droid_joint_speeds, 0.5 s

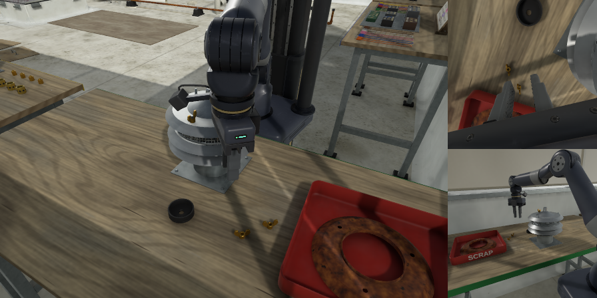R joints -28 43 50 0 87 68, 552 266 154, 0 -1 -100, -64 -77 1, 27. Torso joints 424. Base. Camera 891 510 507, -64 -49 -60, -61 79 0

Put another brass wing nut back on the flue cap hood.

[-0.09, 0.33, -0.02, 0.00, -0.31, 0.27, 0.75, 0.000, 0.000, 0.000, 0.000]
